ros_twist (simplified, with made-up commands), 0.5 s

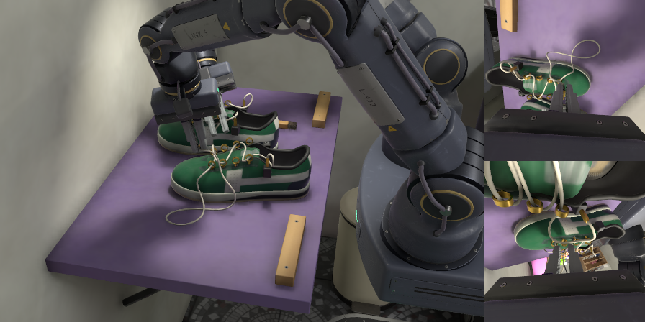R 464 -18 110, -40 57 -72, -92 -29 27, 13. L 475 82 130, -13 -20 -97, 96 24 -17, 5. Base. Camera 210 913 645, 18 -82 -54, -98 -22 0

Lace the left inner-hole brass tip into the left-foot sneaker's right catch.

right_twist: {linear: {x: -0.008, y: -0.002, z: -0.028}, angular: {x: 0.02, y: 0.00, z: -0.02}}
right_gripper: {position: 0.013}
left_twist: {linear: {x: -0.055, y: -0.063, z: -0.040}, angular: {x: 0.20, y: 0.25, z: 0.04}}
left_gripper: {position: 0.000}
cmd_vel: {linear: {x: 0.000, y: 0.000}, angular: {z: 0.000}}
